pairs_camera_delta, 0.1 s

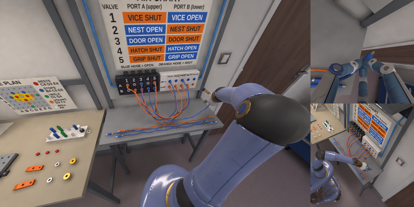R 395 -19 739, 28 10 95, 94 -25 -25, 2, tips 0 -9 147, 7 4 146, -8 7 148. Base. Head -10 41. Camera 616, 0 -75 -66

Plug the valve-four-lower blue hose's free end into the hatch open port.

position x=-21 y=-32 z=-22 rotation rx=+1.0 ry=-8.1 rz=-6.6 grip=-2 thumb thumb_x=+0 thumb_y=+5 thumb_z=-3 index index_x=-1 index_y=+0 index_z=+0 middle middle_x=+9 middle_y=-7 middle_z=-6 | base forward=+0 left=+0 turn_left=+0.0
